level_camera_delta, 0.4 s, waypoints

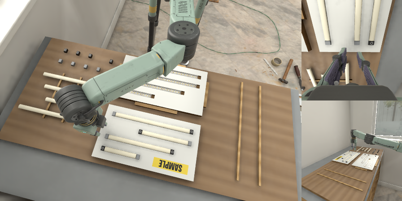R -171 655 155, 0 100 0, -23 0 -97, 30. Base. Camera 737, 3 93 37, 100 -3 0

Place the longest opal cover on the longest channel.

R500500500 B495430499
